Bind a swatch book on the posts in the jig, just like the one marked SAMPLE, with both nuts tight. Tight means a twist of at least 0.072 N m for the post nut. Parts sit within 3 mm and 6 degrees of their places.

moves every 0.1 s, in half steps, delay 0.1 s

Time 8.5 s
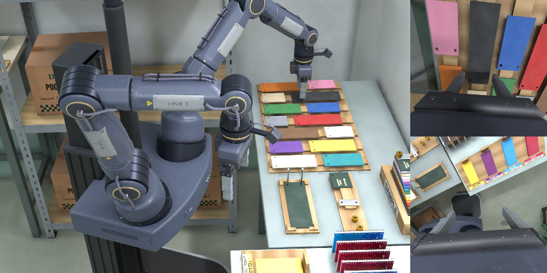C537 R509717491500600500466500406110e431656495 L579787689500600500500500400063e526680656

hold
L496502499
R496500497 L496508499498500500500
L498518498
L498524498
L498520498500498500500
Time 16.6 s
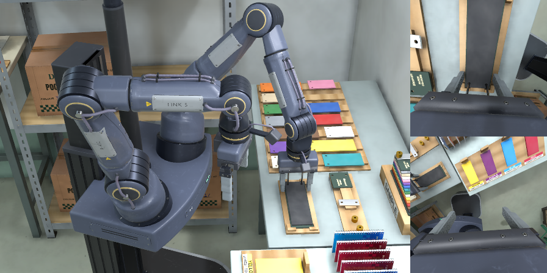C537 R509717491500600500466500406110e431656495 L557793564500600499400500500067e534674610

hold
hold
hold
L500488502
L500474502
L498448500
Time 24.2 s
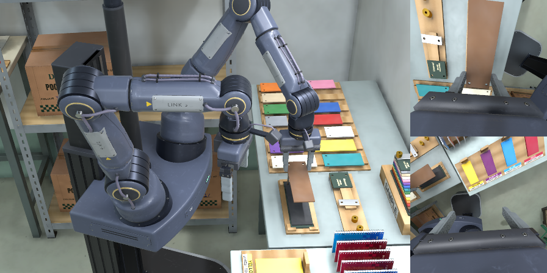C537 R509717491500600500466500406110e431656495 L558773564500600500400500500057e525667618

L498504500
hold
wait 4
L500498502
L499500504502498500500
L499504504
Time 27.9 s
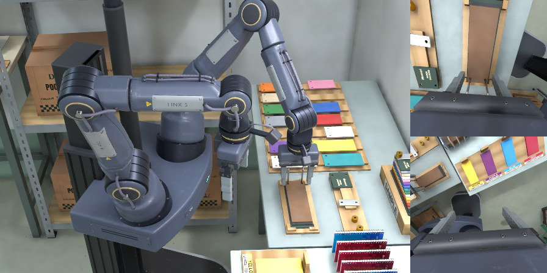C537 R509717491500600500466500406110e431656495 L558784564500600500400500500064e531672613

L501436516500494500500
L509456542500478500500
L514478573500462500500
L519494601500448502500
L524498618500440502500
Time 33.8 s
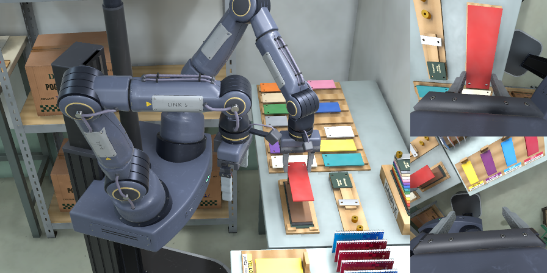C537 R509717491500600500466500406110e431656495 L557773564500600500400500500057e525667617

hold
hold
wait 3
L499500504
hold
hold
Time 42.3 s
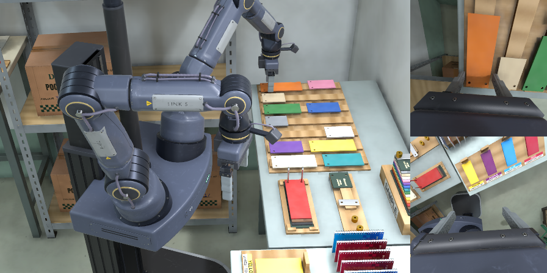C537 R509717491500600500466500406110e431656495 L552791707500600500500500400064e519678661

hold
hold
L498498498500500500483
hold
hold
hold
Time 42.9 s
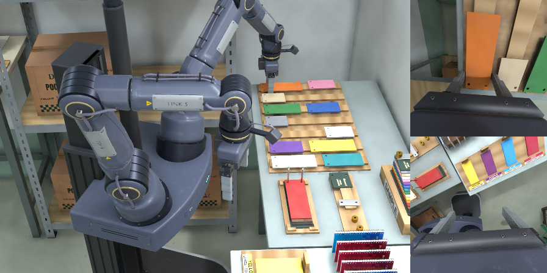C537 R509717491500600500466500406110e431656495 L552792707500600500500500400059e519678662

hold
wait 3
L497488495
L498474486500504500500
L500450455500514498500
L501430425500524498500
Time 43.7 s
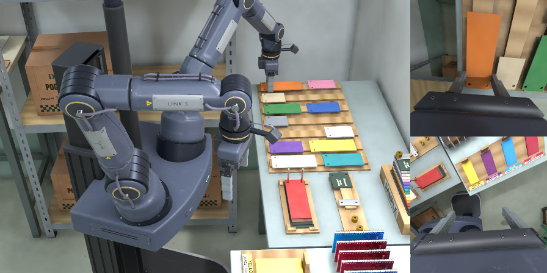C537 R509717491500600500466500406110e431656495 L552791706500600500499500400057e518677660

L502422399500532500500
L503424381498536502500
L502444372498538502500
L502464370500540500500
L504482373500542500500
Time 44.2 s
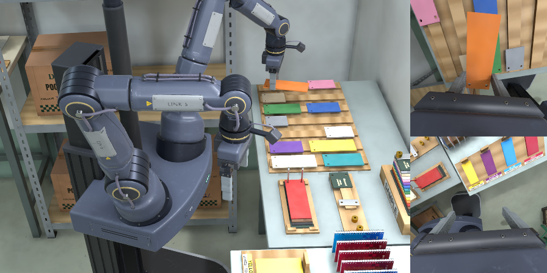C537 R509717491500600500466500406110e431656495 L553772678500600500469500405057e503661648

L504494375498540500500
L504500373498540502500
L504500373500540500500
L504498373500540500500
L502498372498540500500
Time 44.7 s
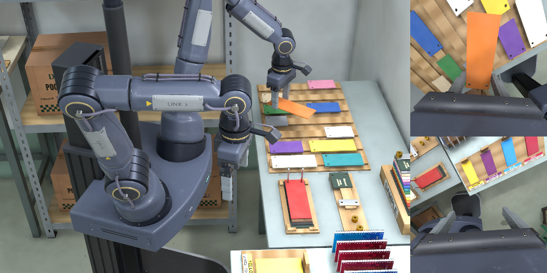C537 R509717491500600500466500406110e431656495 L554770643500600501435501424057e497658644

L502500374498538500500
L504500373498540500500
L504498373498540500500
L504498375498540500500
L504498375500540500500
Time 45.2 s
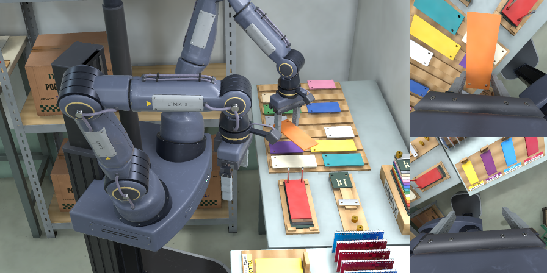C537 R509717491500600500466500406110e431656495 L556770609500600500412500453057e505659638

L504498375500540500500
L503500377498538500500
L503502381498536500500e554524447
L501508401498532500500
L500514429498524500500
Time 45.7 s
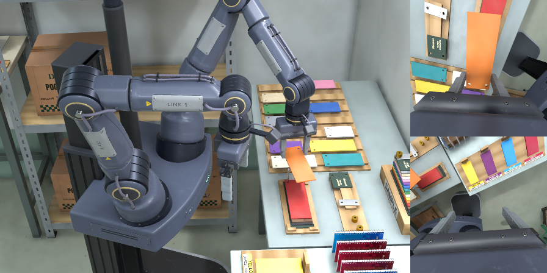C537 R509717491500600500466500406110e431656495 L557770575500600500401500488057e520664624

L501514458498514500500
L500512480
L499506494
hold
L500500502
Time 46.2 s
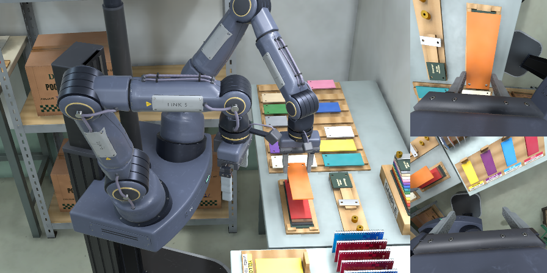C537 R509717491500600500466500406110e431656495 L557774563500600500400500500057e526667617

L500500502500502500500
hold
hold
L498498502
hold
L497498504
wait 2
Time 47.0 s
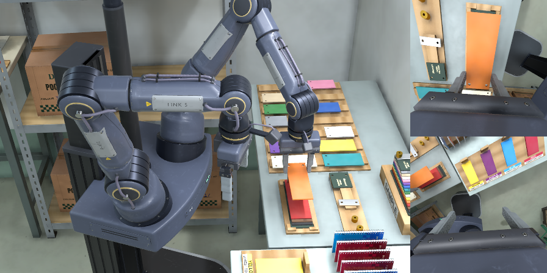C537 R509717491500600500466500406110e431656495 L557774564500600500400500501057e526667617

hold
L500502502
L500504502
L498506500
L498508500
hold
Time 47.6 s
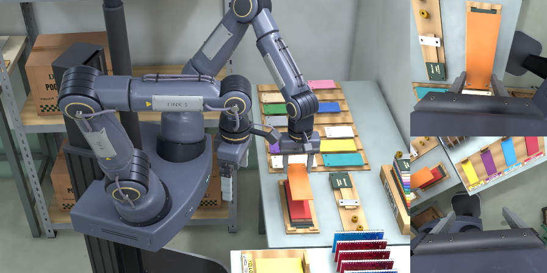C537 R509717491500600500466500406110e431656495 L557775564500600500400500501057e526668617

hold
hold
L498506502
L498518502
L500532502
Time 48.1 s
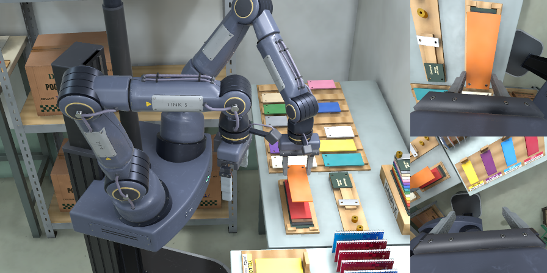C537 R509717491500600500466500406110e431656495 L557777564500600500400500501057e527668616

L500544502
L500546502
L498542500
L498530500
L498516502500500498510
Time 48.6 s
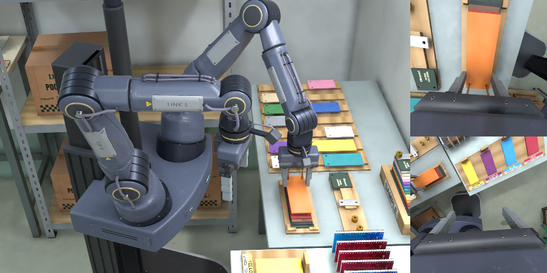C537 R509717491500600500466500406110e431656495 L557788564500600500400500501057e532672612

L498506502500500500507
L498500500500500500500
hold
hold
hold
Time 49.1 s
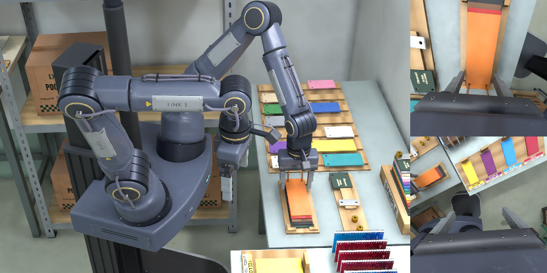C537 R509717491500600500466500406110e431656495 L557790564500600500400500501064e533673611

hold
hold
L498488502
L498474502
L498450502
L500432502
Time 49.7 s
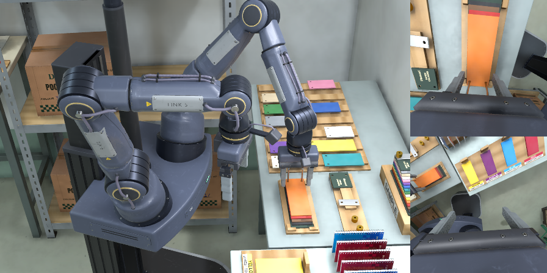C537 R509717491500600500466500406110e431656495 L557786564500600500400500501064e531672612

L501430506500496500500
L504444513500490500500
L515466529500474500500
L526484549500458500500
L530496562500446500500
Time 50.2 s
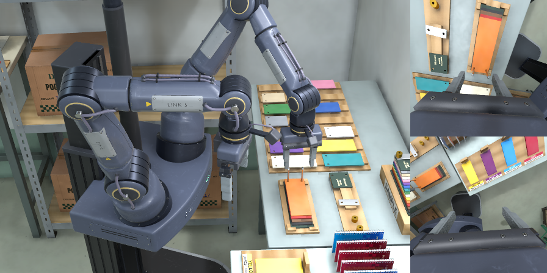C537 R509717491500600500466500406110e431656495 L560772568500600500401500487064e524666619

L534498571500438500500
L534498571500438500500
L536500573500436500500
L536500571500438500500
L536498571500438500500
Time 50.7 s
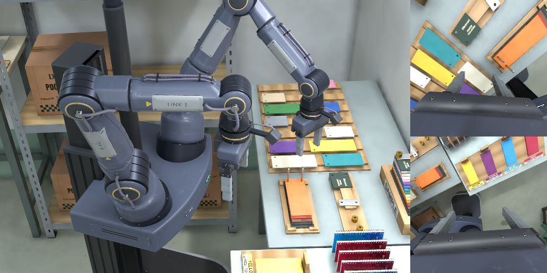C537 R509717491500600500466500406110e431656495 L570772587500600500425500434064e521665625

L536500571500436500500
L536506573500436500500
L534520573502438500500
L533532567502442500500
L527540555500450498500
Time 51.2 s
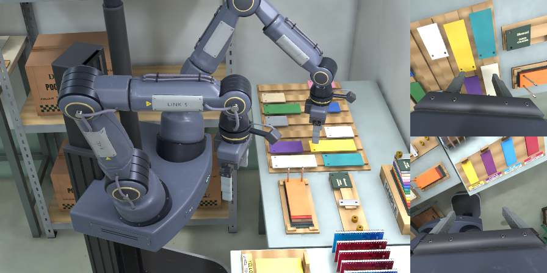C537 R509717491500600500466500406110e431656495 L580775607499600500474500403064e522666628

L521542544500462498500
L512538526500478500500
L506530513500488500500
L501522504500496498500
L498516500
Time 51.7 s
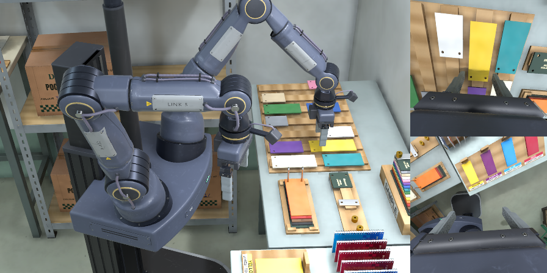C537 R509717491500600500466500406110e431656495 L584785615500600500500500400064e529671628

hold
L498502500
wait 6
L500498498
hold
L498498500
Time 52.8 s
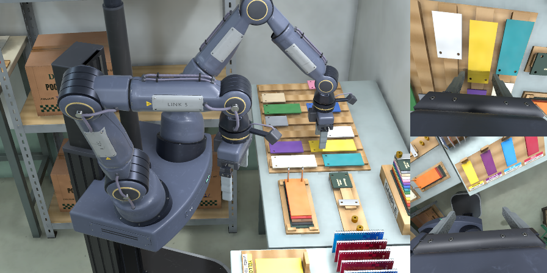C537 R509717491500600500466500406110e431656495 L584787615500600500500500400064e531672628

hold
L498500502
L500504500
L500510500
L500520500
L500526500
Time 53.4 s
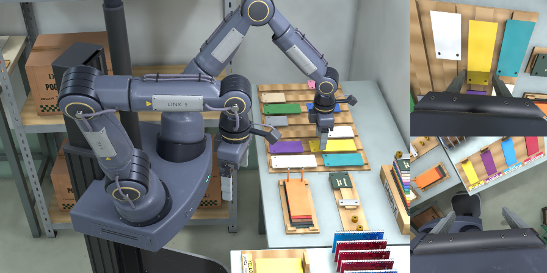C537 R509717491500600500466500406110e431656495 L584788615500600500500500400064e531673628

L500518500
L498510500
hold
hold
hold
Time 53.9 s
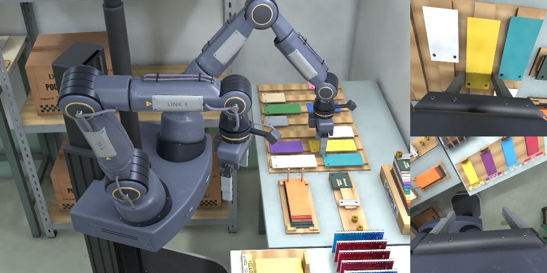C537 R509717491500600500466500406110e431656495 L585792615500600500500500400064e534675627

L500498500500500500483
hold
hold
hold
hold
hold
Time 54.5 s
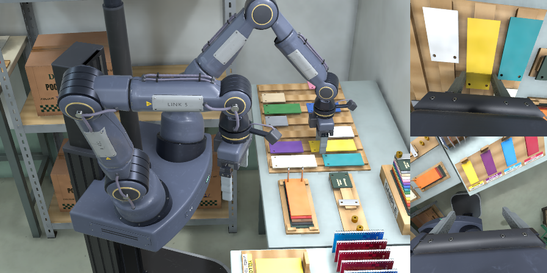C537 R509717491500600500466500406110e431656495 L585792615500600500500500400057e534675627

hold
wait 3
L496488497500504500500
L492474490500510500500
L484448475500524500500
L475426457500538500500
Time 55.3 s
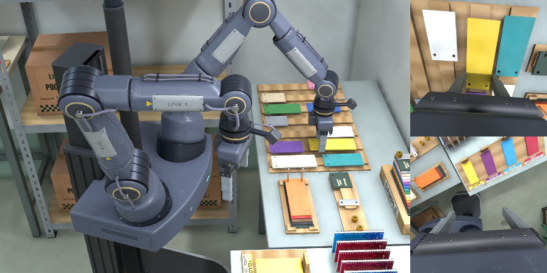C537 R509717491500600500466500406110e431656495 L584789613500600500494500400057e532674627

L468420442500550500500
L463426433500560500500
L460446428500564502500
L460472430500562502500
L461488430500562500500
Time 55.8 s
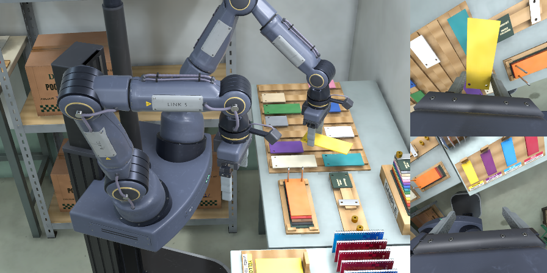C537 R509717491500600500466500406110e431656495 L575771596500600500445500417057e521665627

L460496430500564500500
L460498428500564500500
L461500430498562500500
L460500430498562500500
L463502435500558500500
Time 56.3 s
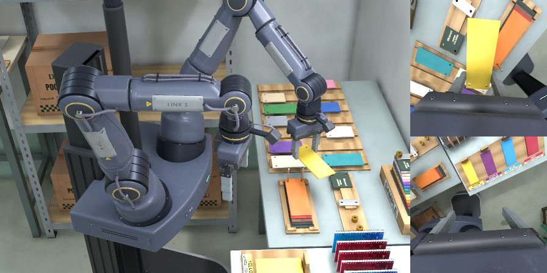C537 R509717491500600500466500406110e431656495 L564770576500600500407500463057e521665623

L468506442500552500500
L473512455500540500500
L484514475498524500500
L492514488498512500500
L497508495
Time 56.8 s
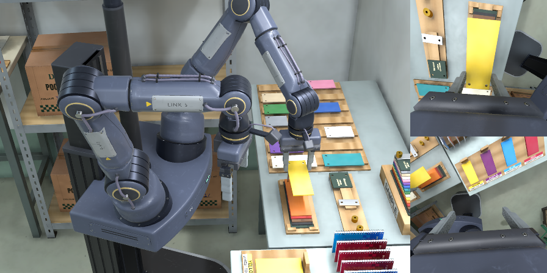C537 R509717491500600500466500406110e431656495 L558773564500600500400500498057e524666617

L498504500
hold
hold
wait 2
L498500502
L498504500500502500500
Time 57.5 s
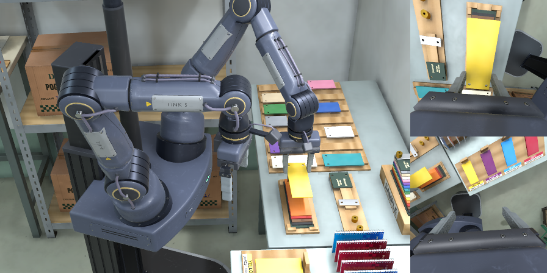C537 R509717491500600500466500406110e431656495 L557774564500600500400500500057e525667617

L498506500
L500506500500500500500
hold
hold
hold
L498506502
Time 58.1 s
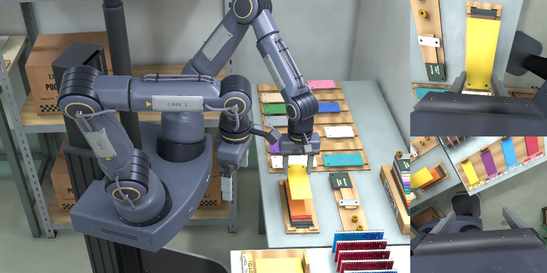C537 R509717491500600500466500406110e431656495 L558776564500600500400500501057e526668616

L498516502
L498530502
L498542500
L500544500
L500540502
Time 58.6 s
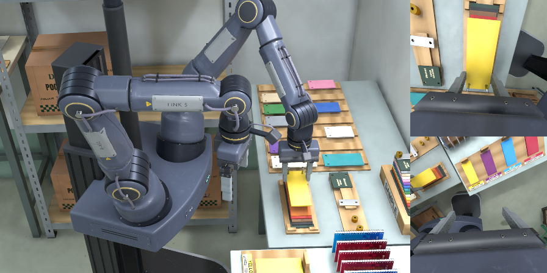C537 R509717491500600500466500406110e431656495 L557783563500600500400500501057e529670613

L498528502
L498514502500500500510
L498504502500500500507
hold
hold
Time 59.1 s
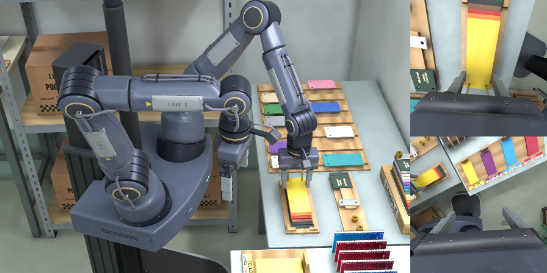C537 R509717491500600500466500406110e431656495 L557789564500600500400500500066e532673611

hold
hold
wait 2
L498488500
L498472500
L500446502
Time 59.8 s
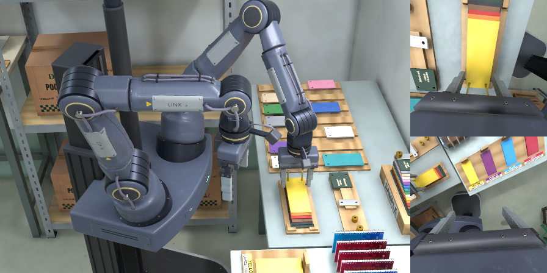C537 R509717491500600500466500406110e431656495 L557787564500600500400500500064e532672611

L499428504500498500500
L496434511500486500500
L495450519500472500500
L492472533500454500500
L490490543500442500500
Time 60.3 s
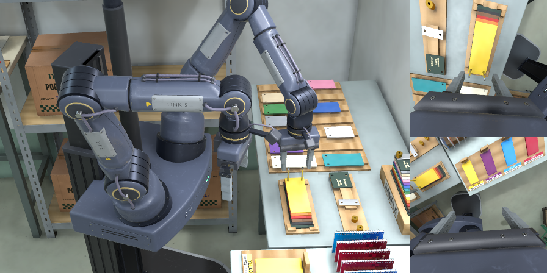C537 R509717491500600500466500406110e431656495 L557772567500600500401500485064e523666618

L488498547500436500500
L489498549500434500500
L489498549500434500500
L489500549500434500500
L489500549500434500500
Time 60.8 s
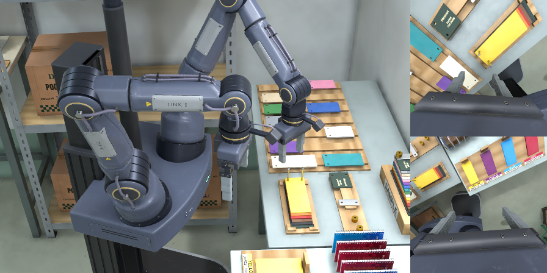C537 R509717491500600500466500406110e431656495 L554771579500600500427500431064e516661623

L489502549500434500500
L490514547500434500500
L488530547500436500500
L489540541500444500500
L492544535500454500500
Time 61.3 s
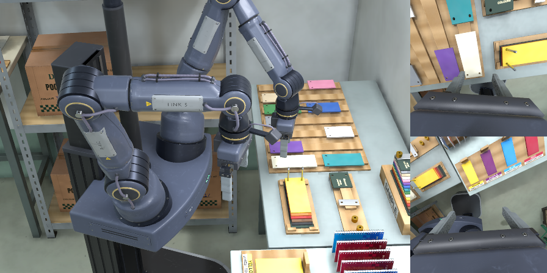C537 R509717491500600500466500406110e431656495 L552776592500600500480500402064e511659626

L496542524500470500500
L496534510500488500500
L497526504500496500500
L498516502
L498508502
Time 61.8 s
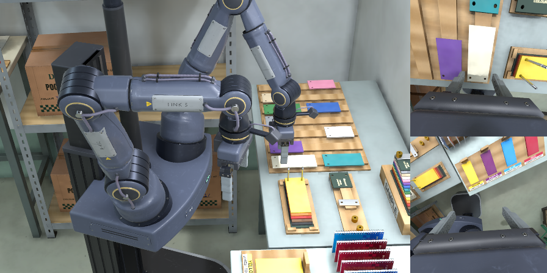C537 R509717491500600500466500406110e431656495 L551786596500600500500500400064e516662623

L498504500
hold
hold
hold
L500504502
L500510502502500500500
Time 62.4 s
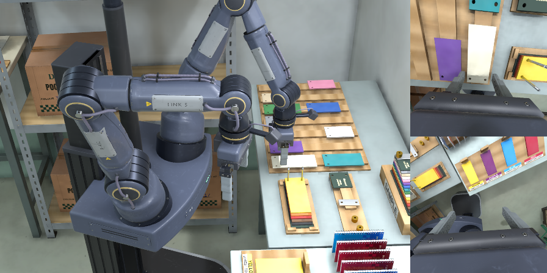C537 R509717491500600500466500406110e431656495 L551787596500600500500500400064e517662622

L502518500
L500524500
L500520502
L500510502
hold
